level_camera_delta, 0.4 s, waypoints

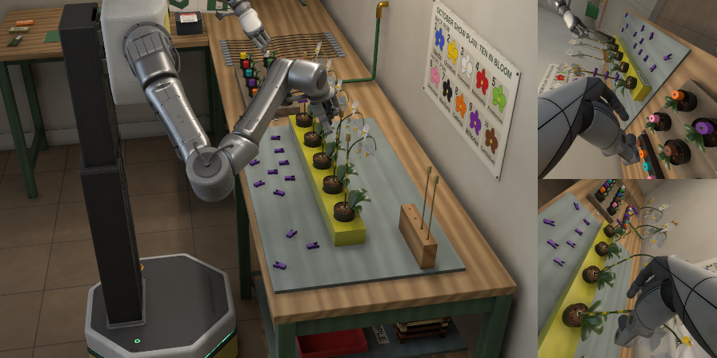R 151 894 1631, 34 94 -4, 11 0 99, 18, tips 16 27 122, 18 75 124, 7 47 80, -11 43 71. L -33 942 2303, 48 87 12, -24 0 97, 13, tips 16 -30 123, 18 -71 124, 7 -47 80, -11 -44 71. Base. Camera 1163, -1 54 84, 100 2 0

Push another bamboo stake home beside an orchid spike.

R501470500501499499499t500500500i500501500m500500500r500500500 L500500500499500500499t500500500m500500500r500500500 B500500500
